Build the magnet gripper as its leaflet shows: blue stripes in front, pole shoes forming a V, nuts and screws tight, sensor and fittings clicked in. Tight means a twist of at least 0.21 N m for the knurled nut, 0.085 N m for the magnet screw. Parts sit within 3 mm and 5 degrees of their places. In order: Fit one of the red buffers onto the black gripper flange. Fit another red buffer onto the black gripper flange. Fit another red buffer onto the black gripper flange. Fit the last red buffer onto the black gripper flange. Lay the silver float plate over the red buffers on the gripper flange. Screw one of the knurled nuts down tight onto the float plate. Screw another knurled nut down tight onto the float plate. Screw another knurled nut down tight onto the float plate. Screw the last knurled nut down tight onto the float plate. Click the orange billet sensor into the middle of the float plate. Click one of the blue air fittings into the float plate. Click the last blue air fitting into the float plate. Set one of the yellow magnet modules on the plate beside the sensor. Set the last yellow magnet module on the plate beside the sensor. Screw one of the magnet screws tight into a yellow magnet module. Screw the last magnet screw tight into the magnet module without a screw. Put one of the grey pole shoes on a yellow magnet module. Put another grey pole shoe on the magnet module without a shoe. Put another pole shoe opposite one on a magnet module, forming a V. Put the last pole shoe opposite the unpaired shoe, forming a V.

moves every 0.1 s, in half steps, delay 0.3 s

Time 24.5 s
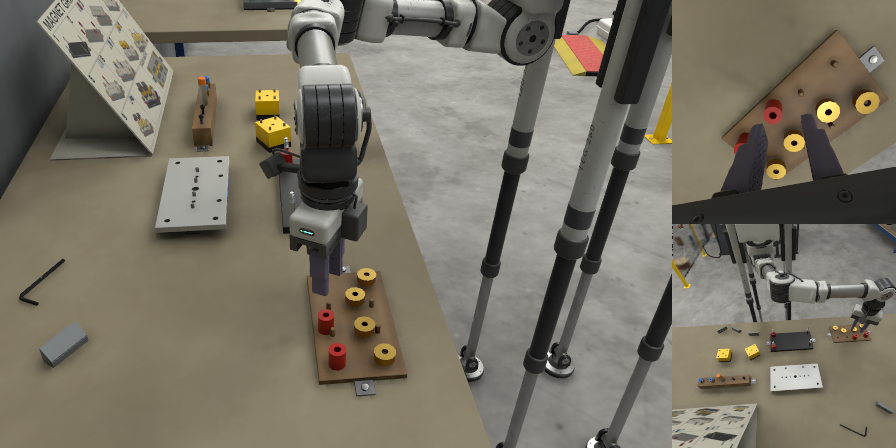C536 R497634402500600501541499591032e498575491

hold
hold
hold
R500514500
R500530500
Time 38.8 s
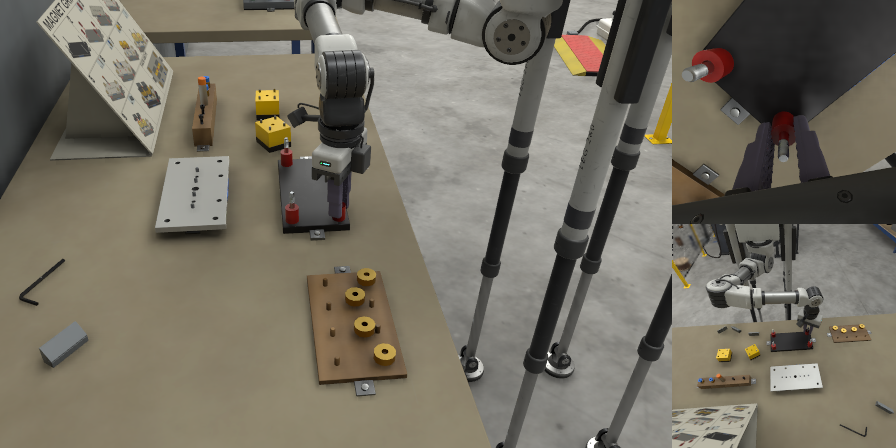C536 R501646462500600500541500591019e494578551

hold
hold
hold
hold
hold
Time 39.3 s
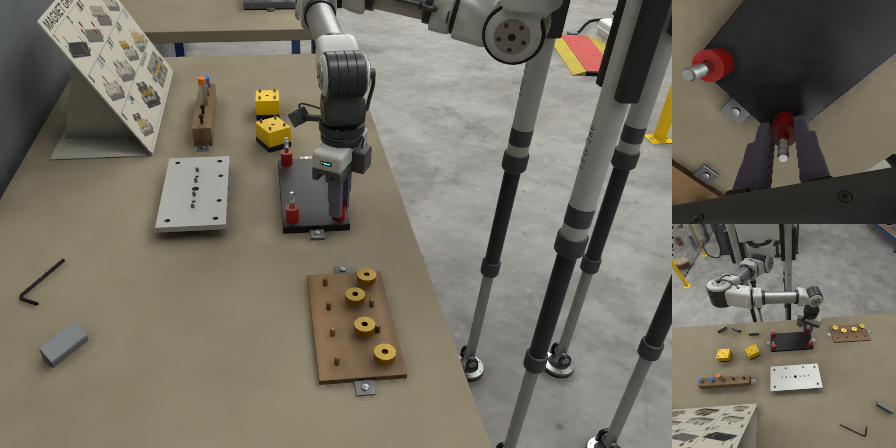C536 R501647462499600500541500591022e494578551

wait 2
R500478500
R500456500500500500530
R494442501
R486444504500498500500
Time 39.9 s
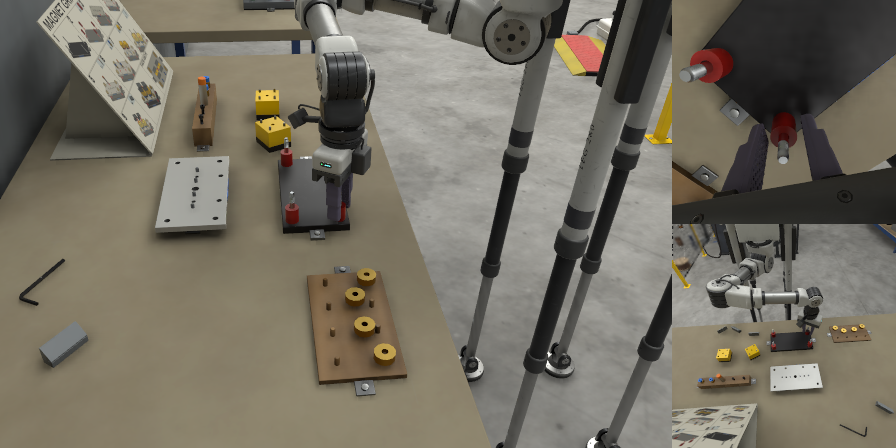C536 R501647462499600500541500591031e494579551

R458454510500490500500
R431466519501482498500
R396478527501476498500
R374488532500470500500
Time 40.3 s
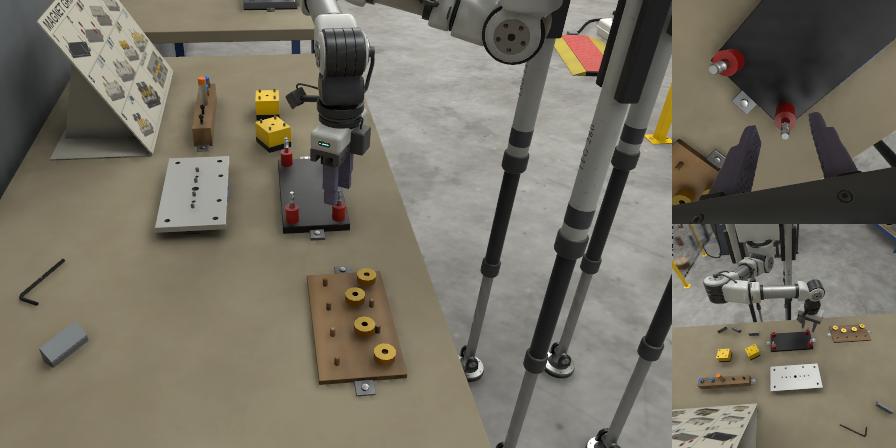C536 R500637462499600500541501591053e495574552

R363496536500466500500
R362500537500464500500
R363504536502464501500
R366510533500466503500
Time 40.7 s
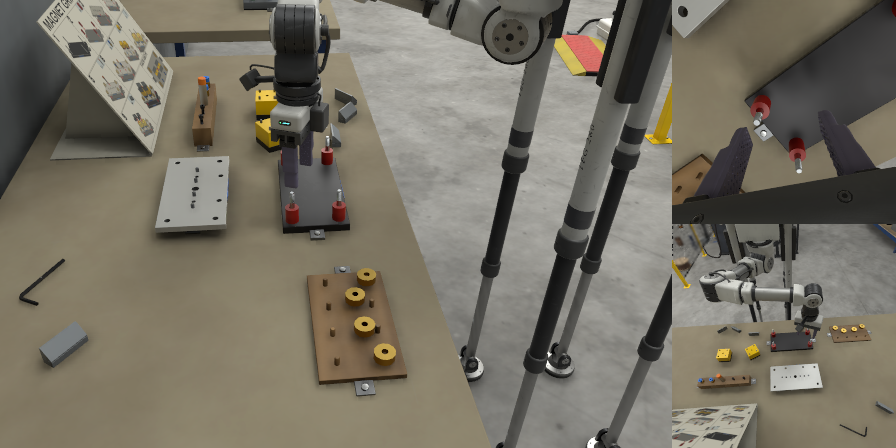C536 R481632467500600500526500597061e496574556

R381518530500470503500
R403526524500476503500
R436532515502484501500
R465534508
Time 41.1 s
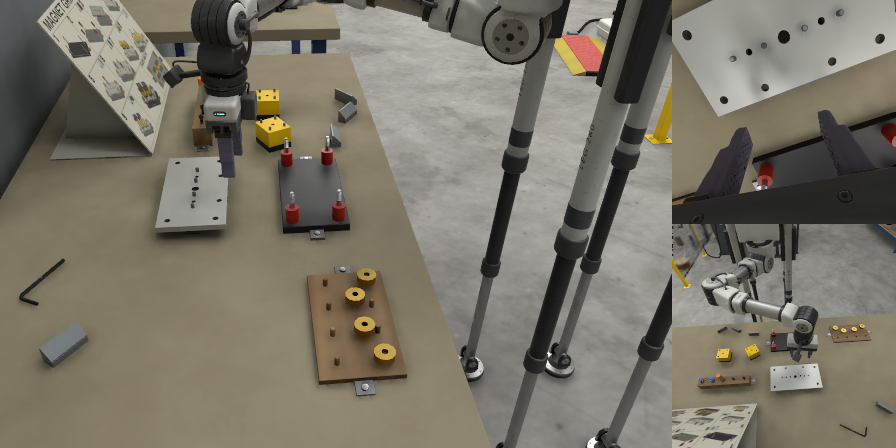C536 R458632474501600500504500600061e495578554

R486522501
hold
R500502500499500502500
hold
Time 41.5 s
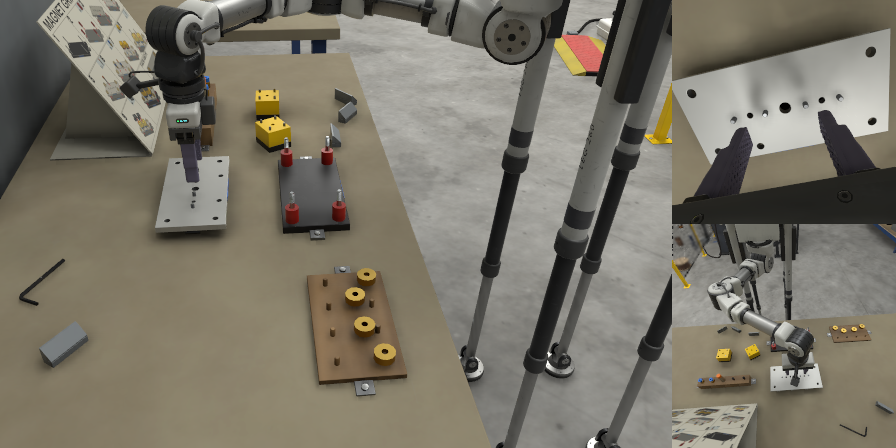C536 R440638478501600501489500599061e493581550

hold
hold
R501514498
R503530500
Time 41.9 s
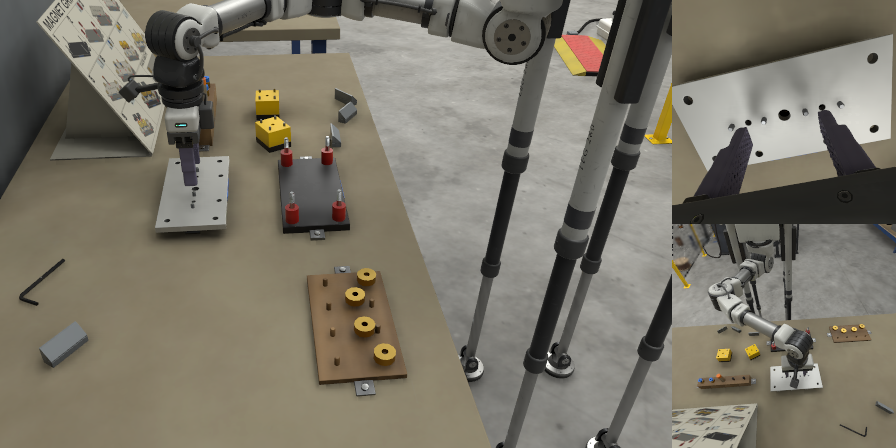C536 R440639479500600500489500599061e493582551

R502538501
R499532502
R500518500
R500508500
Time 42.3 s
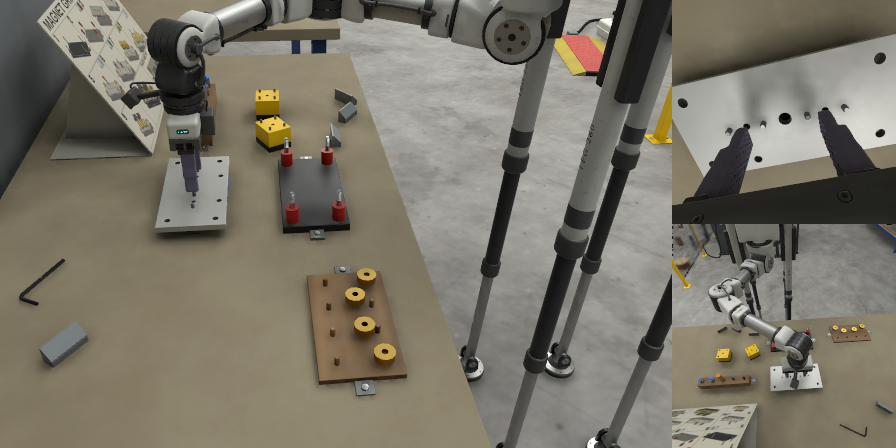C536 R440643479500600500489500599061e493583551

R500502500
hold
hold
R500500500500500500460
R500500500500500500460
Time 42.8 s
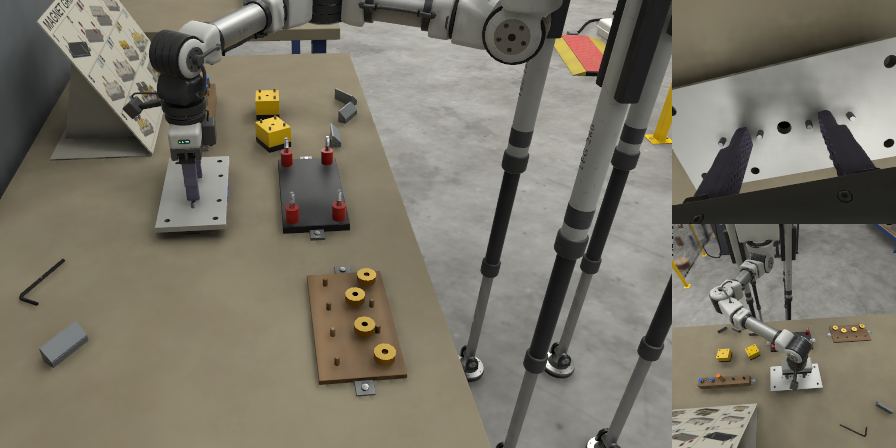C536 R440647479500600500489500599061e493586551

R500500500500500500460
R500500500500500500460
R500500500500500500490
R500500500500500500490
R500500500500500500490
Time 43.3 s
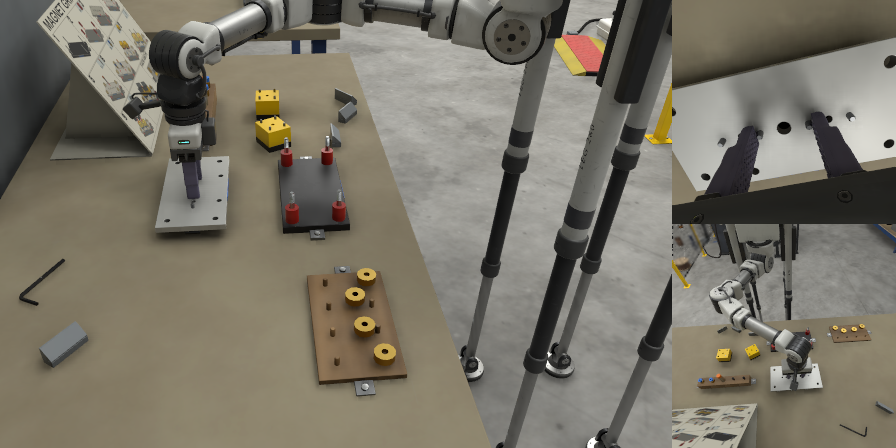C536 R440647479500600500489500599050e493586551

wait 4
R501478498
R504458501
R514438501
R527432504
R546438504
R562448506
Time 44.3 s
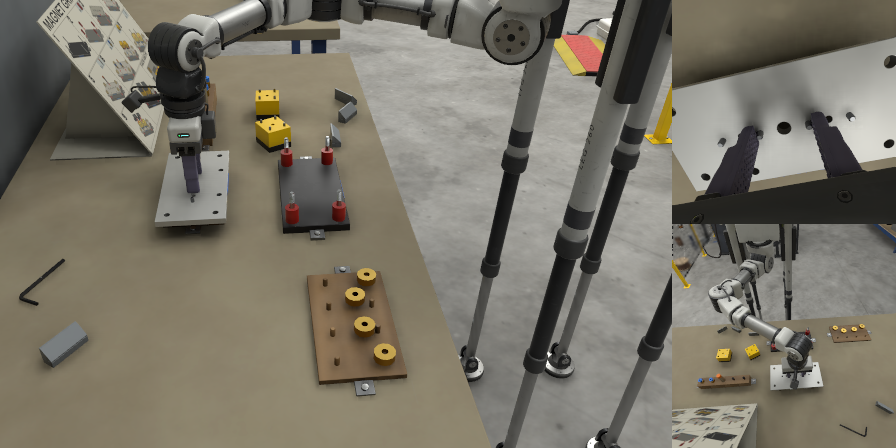C536 R440644479500600500489500599049e493584551

R582460510
R598468512
R614478512
R624486512
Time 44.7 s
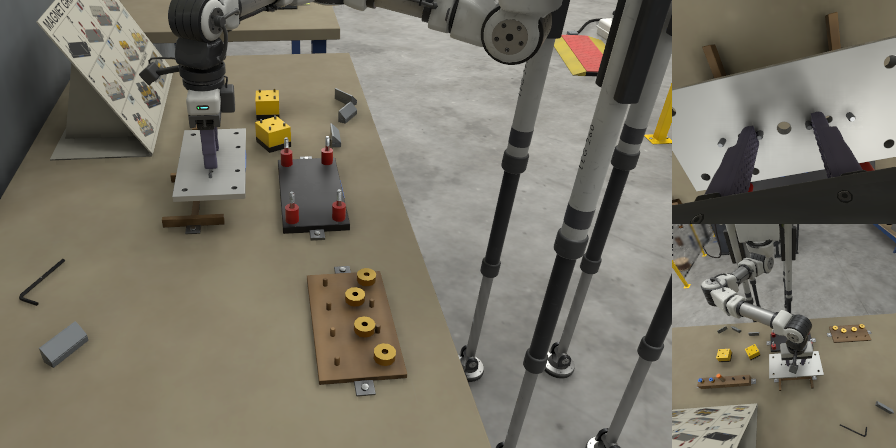C536 R450631480500600500489500599049e496578556

R625492514
R620500514
R589508510e514508527
R557514505e506514515
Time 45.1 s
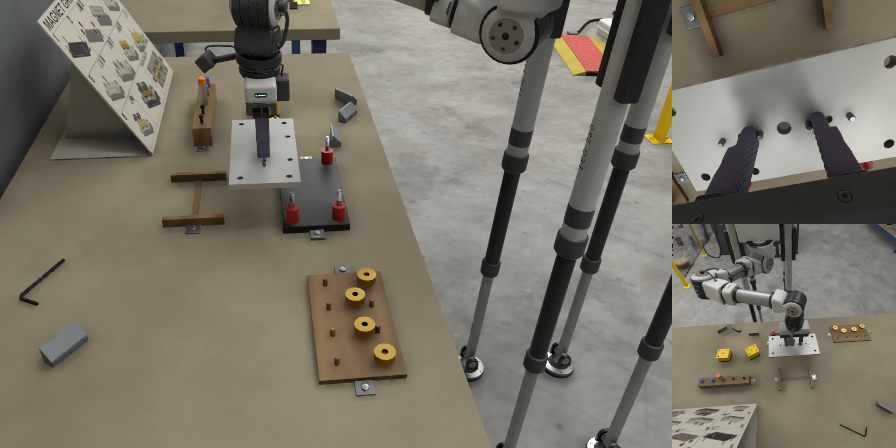C536 R473628482499600500490500599049e501574566

R524510502e502510507
Re500504503
hold
R501496498
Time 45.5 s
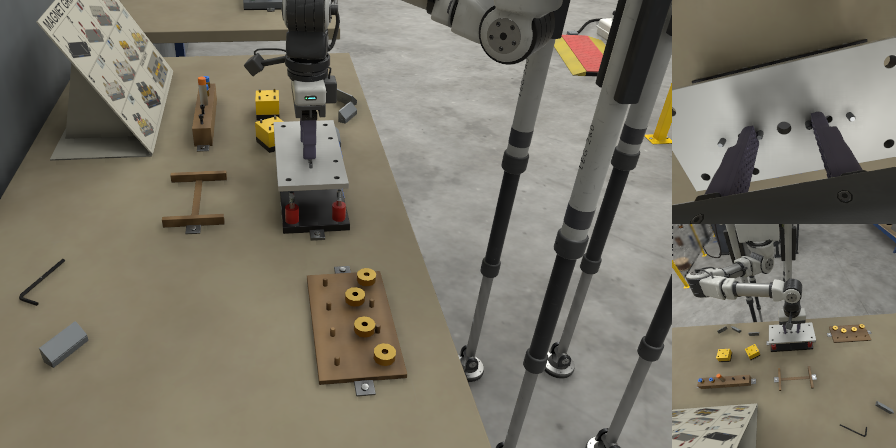C536 R489630484500600500489500599049e504575572

hold
hold
hold
R500508500
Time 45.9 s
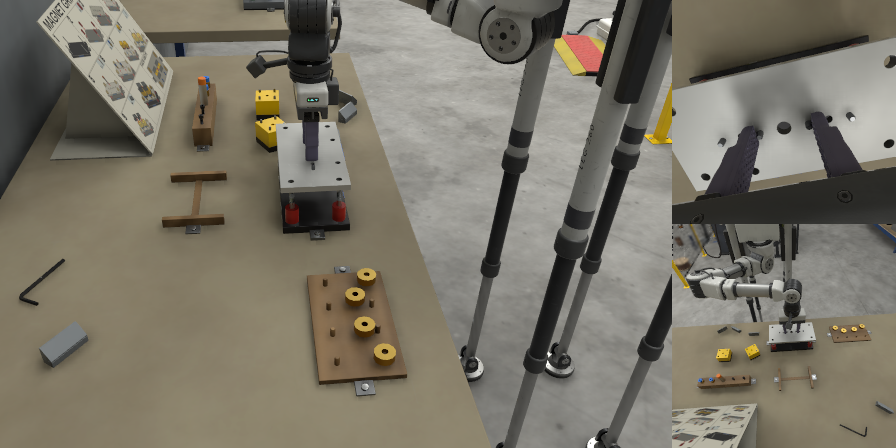C536 R489631484500600500489500599049e504576572

R500520500
R502532501
R502536501
R500534500
R500526500
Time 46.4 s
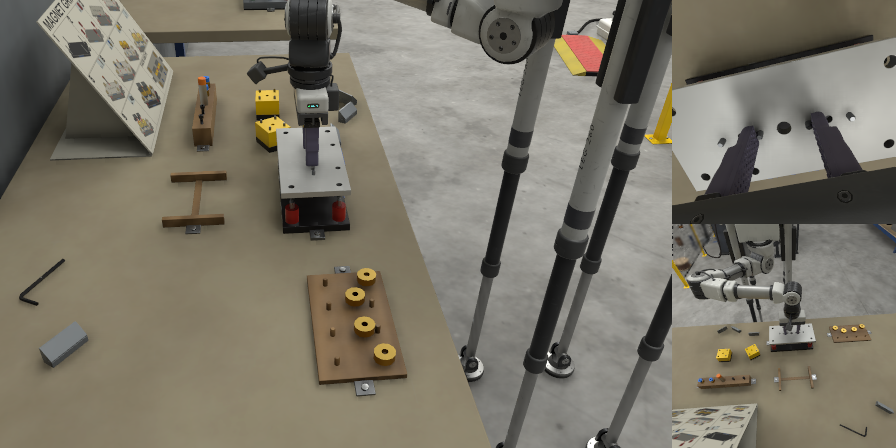C536 R489633484500600500489500599049e504577572

hold
R502500501
hold
hold
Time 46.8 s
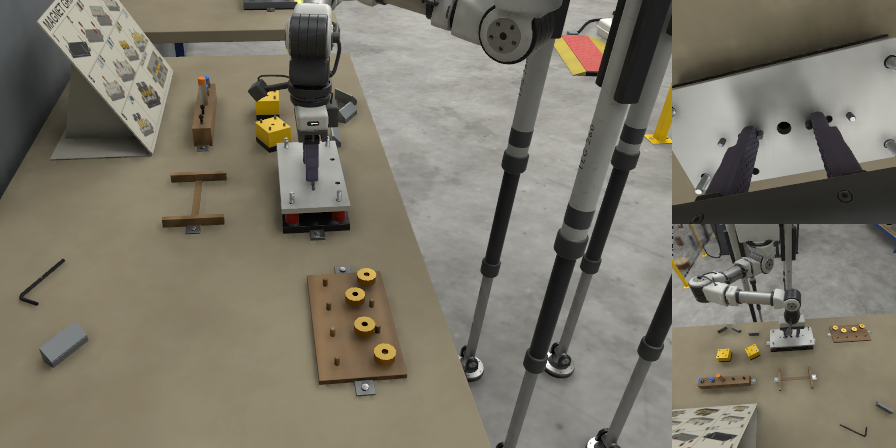C536 R489641484500600500489500599049e503580573

R500504500500500500510
hold
hold
R500502500
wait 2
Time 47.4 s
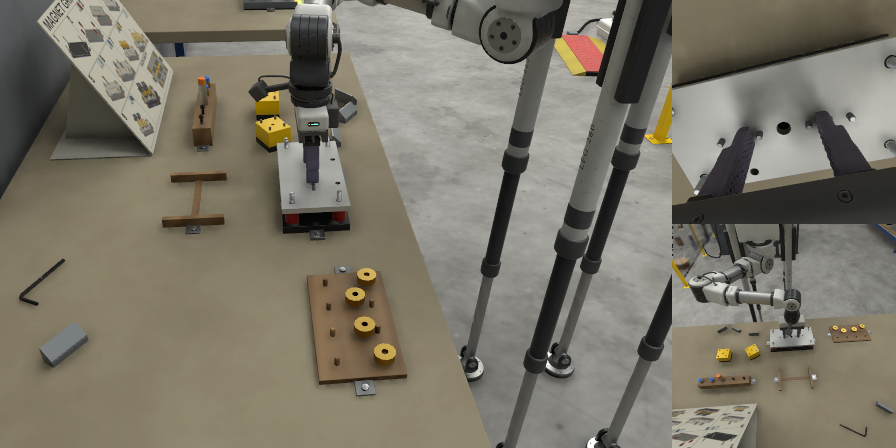C536 R489641484500600500489500599058e503580573

R500484500500500500481
R501466496
R506458479500498500500
R516464459500494500500
R526474426500488500500
R536484398500480500500
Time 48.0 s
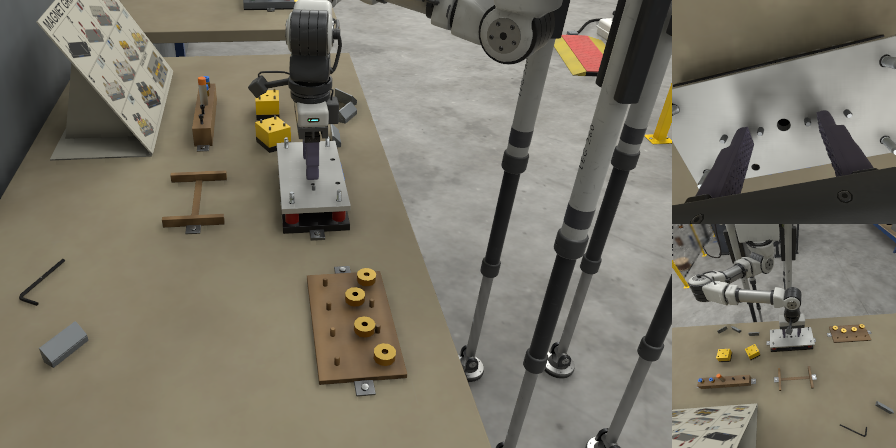C536 R489638484500600500489500599059e503579572

R547492378500476500500
R549498372500476500500
R548500371498476499500
R546504373498476499500
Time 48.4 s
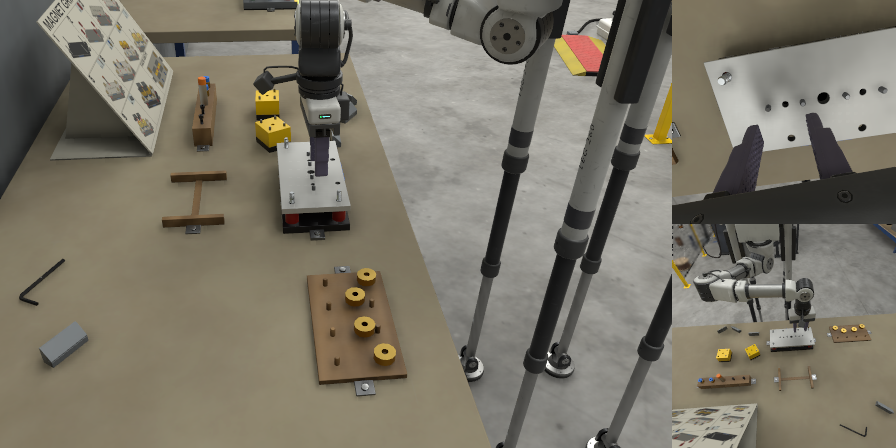C536 R494632470500600500481500598040e498575560

R544512379500476500500
R540518391499478502500
R532528413499482502500
R523534436497488500500
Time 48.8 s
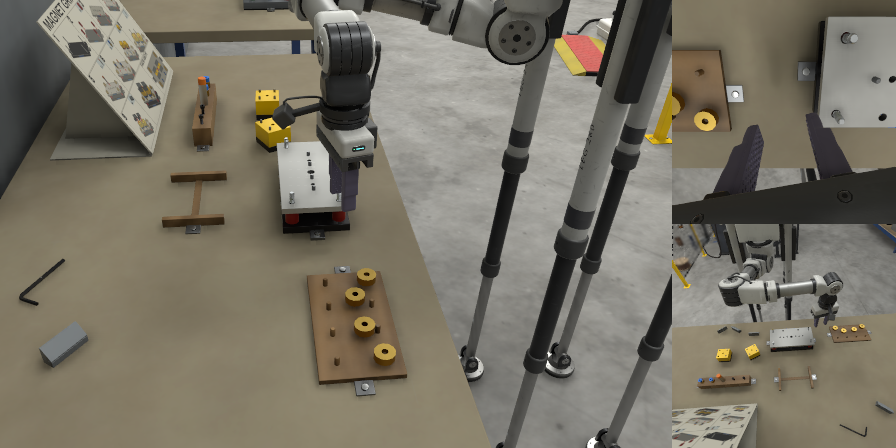C536 R503632445500600501465500594040e491575533

R514538460498492499500
R506534479
R502522491
hold
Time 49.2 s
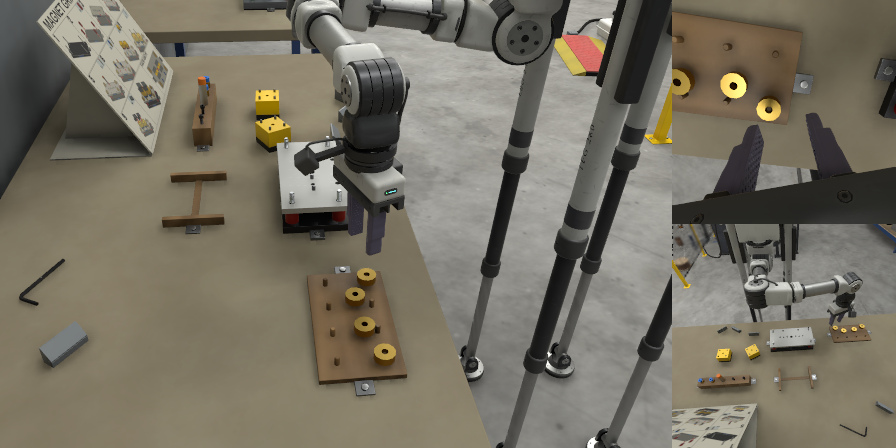C536 R509636427500600501454499589040e491577514

hold
hold
hold
R499516502
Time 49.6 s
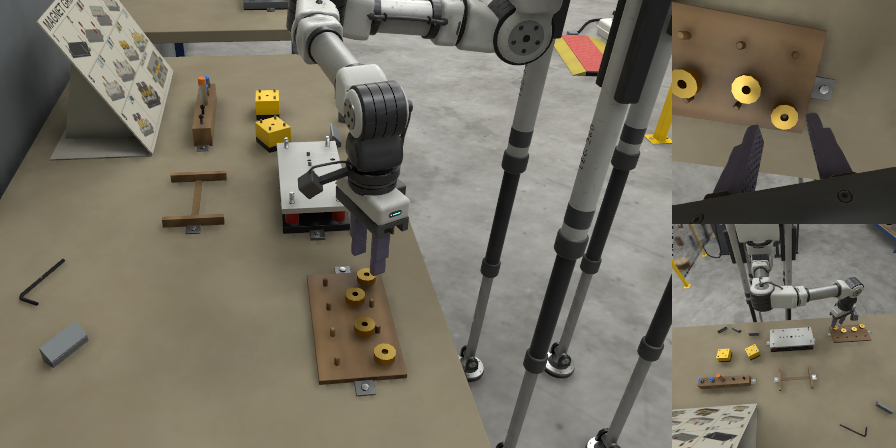C536 R511642423500600500452500588040e491580511

R499532502
R499542502
R500538500
R500524500
hold
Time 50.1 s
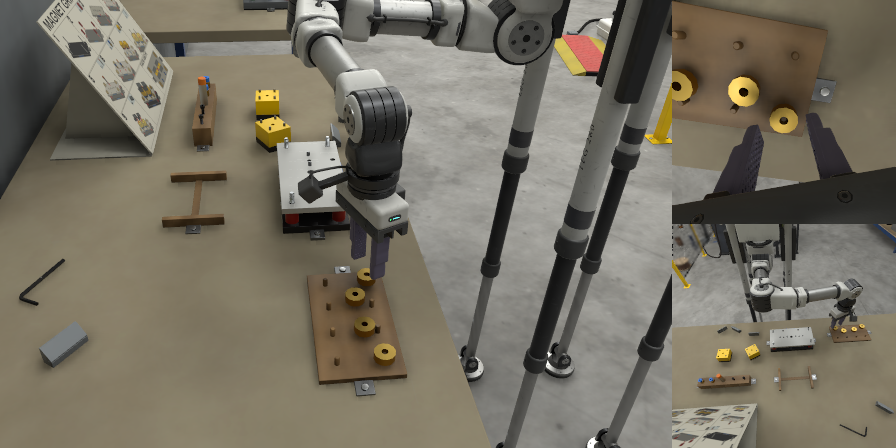C536 R511644423500600500452500588040e491581511

R500500500
hold
hold
R500500500500500500460
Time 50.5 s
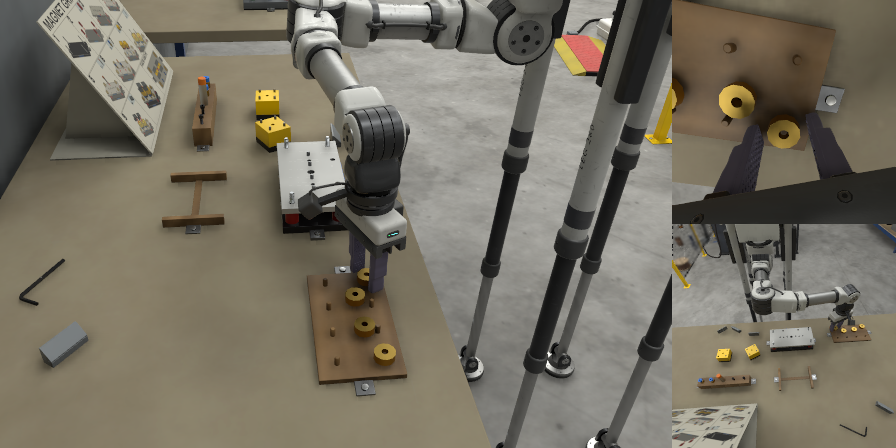C536 R511650423500600500452500588040e491584511

hold
hold
hold
hold
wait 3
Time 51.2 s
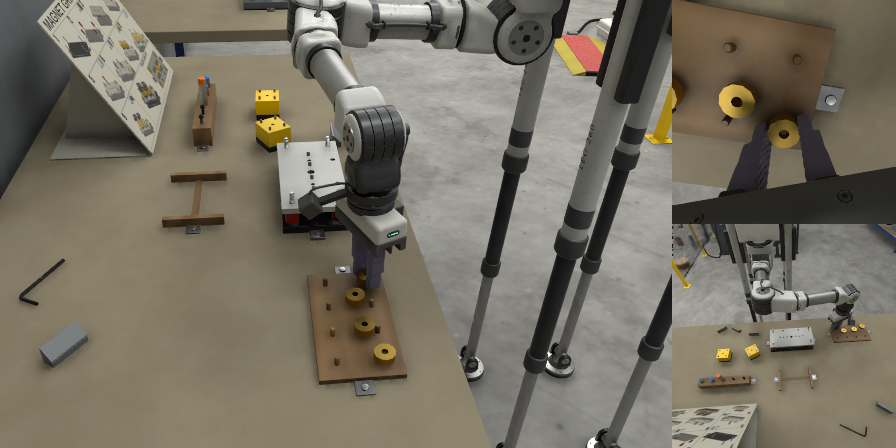C536 R511650423500600500452500588025e491584511

R500478500
R497454503
R493436515
R486436533500498500500
R476444558500494500500
R469454580500492500500
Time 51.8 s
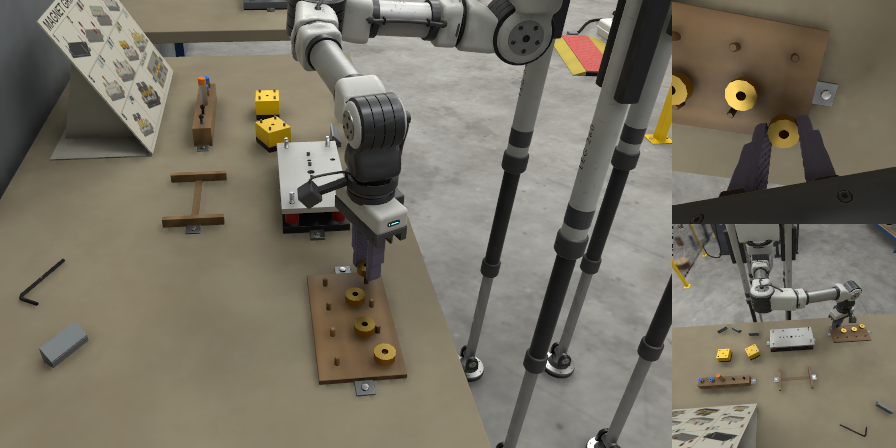C536 R510644424500600500452500588025e491582511

R457464604500492500500
R449474621500490500500
R444486632503490500500
R443494637503490500500
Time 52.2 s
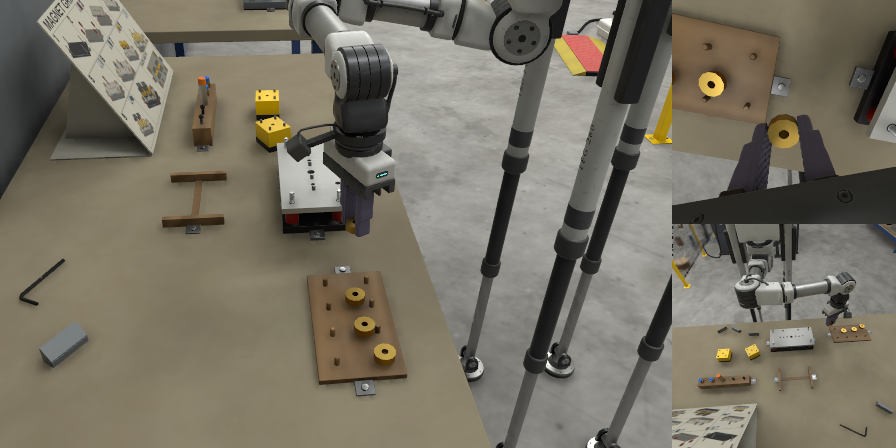C536 R506635434500600500449500586025e491576523

R443498637501490498500
R443500637500488500500
R445500638500488500500
R445500635503490500500
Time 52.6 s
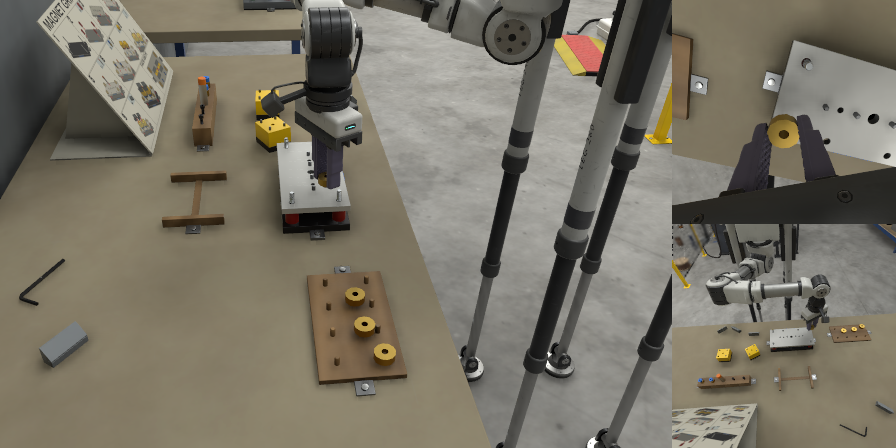C536 R495631463500600500443500582025e494575549

R447500627503492500500
R452504613502492501500
R466508583
R478510552
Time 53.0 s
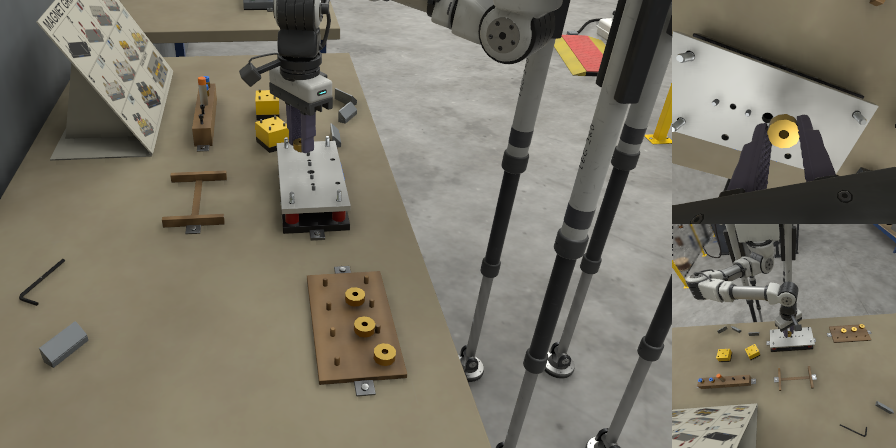C536 R484631490500600500437500577025e505579575

R490506522
hold
hold
R500500500
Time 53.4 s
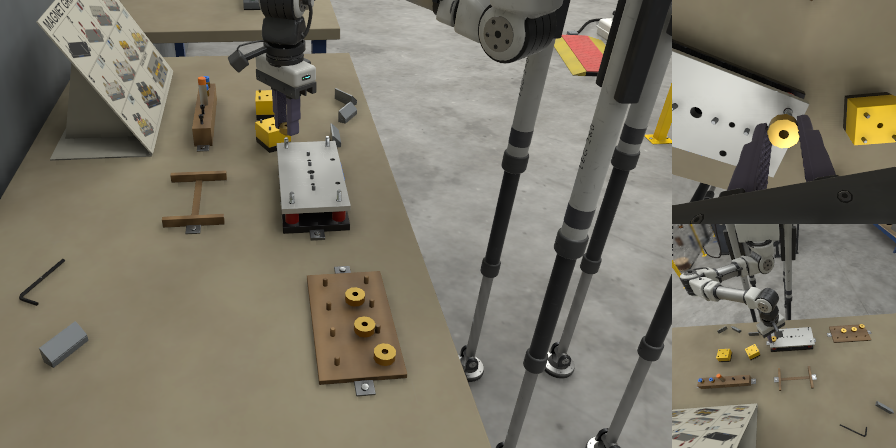C536 R478632505500600500434500576025e514581587

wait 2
R500510500
R500520500
R500526500
R500524500
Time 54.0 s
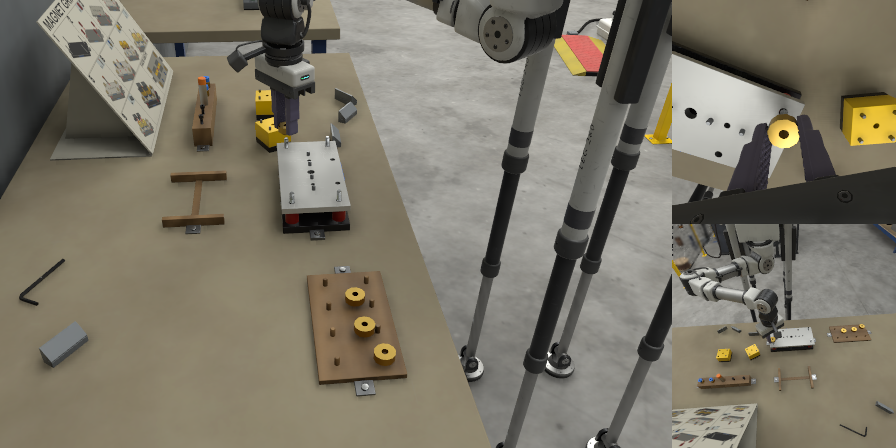C536 R478632506500600500435500576025e515581587

R500522500
R500518500
hold
hold
